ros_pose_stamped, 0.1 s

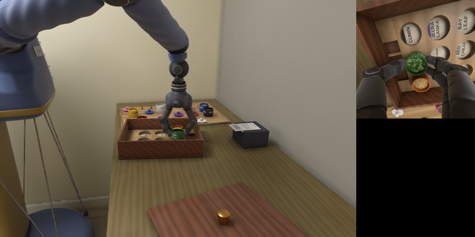R 687 -334 61, 0 0 -100, -88 48 0, 45, tips 0 -34 176, 15 33 178, -15 33 178. Base. Camera 386 -1275 475, 29 90 -34, 95 -30 1
pose: {position: {x: 0.6874, y: -0.3341, z: 0.0610}, orientation: {x: 0.508, y: -0.861, z: 0.001, w: 0.001}}
gripper: {position: 0.0450}
thumb: {thumb_x: 0.0000, thumb_y: -0.0341, thumb_z: 0.1765}
index: {index_x: 0.0152, index_y: 0.0334, index_z: 0.1777}
middle: {middle_x: -0.0152, middle_y: 0.0333, middle_z: 0.1781}
base: {forward: 0.0000, left: 0.0000, turn_left: 0.000}

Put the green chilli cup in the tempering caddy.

pose: {position: {x: 0.6877, y: -0.3341, z: 0.0513}, orientation: {x: 0.508, y: -0.861, z: 0.001, w: 0.001}}
gripper: {position: 0.0305}
thumb: {thumb_x: 0.0000, thumb_y: -0.0216, thumb_z: 0.1731}
index: {index_x: 0.0152, index_y: 0.0234, index_z: 0.1754}
middle: {middle_x: -0.0152, middle_y: 0.0230, middle_z: 0.1759}
